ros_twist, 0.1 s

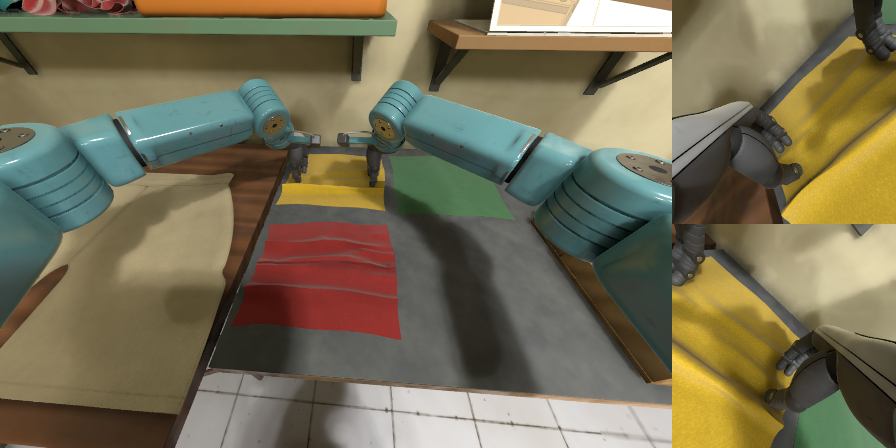R 756 -52 15, 0 0 -100, 100 -4 0, 31, tips 15 24 125, 21 69 125, 4 71 125. L 757 135 15, 1 -1 -100, -100 4 -1, 28, tips 15 -26 124, 21 -69 125, 4 -69 125. Base. Head 4 46. Camera 258 6 353, 69 5 -72, 7 -100 0

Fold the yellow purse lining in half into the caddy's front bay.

right_twist: {linear: {x: 0.000, y: 0.000, z: 0.000}, angular: {x: 0.00, y: 0.00, z: 0.00}}
right_gripper: {position: 0.023}
right_thumb: {thumb_x: 0.005, thumb_y: 0.063, thumb_z: -0.017}
right_index: {index_x: 0.000, index_y: -0.044, index_z: -0.014}
right_middle: {middle_x: 0.000, middle_y: -0.024, middle_z: -0.005}
left_twist: {linear: {x: 0.000, y: 0.000, z: 0.000}, angular: {x: 0.00, y: 0.00, z: 0.00}}
left_gripper: {position: 0.024}
left_thumb: {thumb_x: 0.000, thumb_y: -0.050, thumb_z: -0.010}
left_index: {index_x: 0.000, index_y: 0.018, index_z: 0.000}
left_middle: {middle_x: 0.000, middle_y: 0.011, middle_z: -0.006}
cmd_vel: {linear: {x: 0.000, y: 0.000}, angular: {z: 0.00}}
head: {pan: 0.00, tilt: 0.00}
